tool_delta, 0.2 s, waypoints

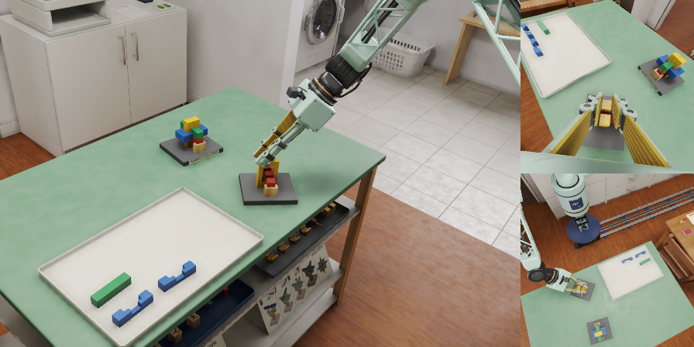R 76 762 1192, -57 81 -8, -14 0 99, 23. Camera 890, 5 57 82, 100 -9 0

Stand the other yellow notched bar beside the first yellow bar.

R496500497500499500491
